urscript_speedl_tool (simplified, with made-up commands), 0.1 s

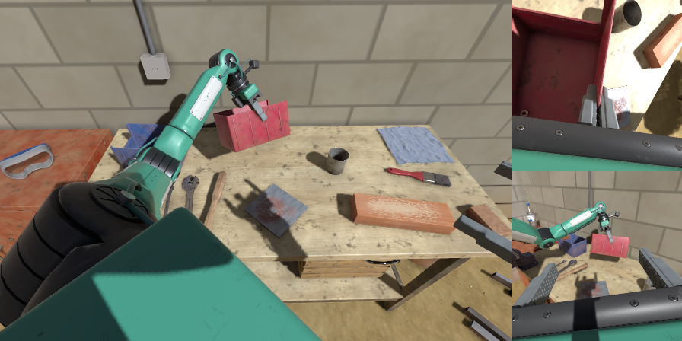R 317 269 204, -64 7 77, 75 -19 64, 110. L 21 486 711, 57 82 -11, 45 -42 -78, 3. Camera 718, 0 73 69, 100 0 0

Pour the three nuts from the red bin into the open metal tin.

right: speedl(in_tool([0.000, 0.000, 0.000, 0.00, 0.00, 0.00]), a=5)
right: rq_move(0)
left: speedl(in_tool([0.122, 0.155, 0.044, -0.35, 0.00, -0.58]), a=5)
left: rq_move(255)
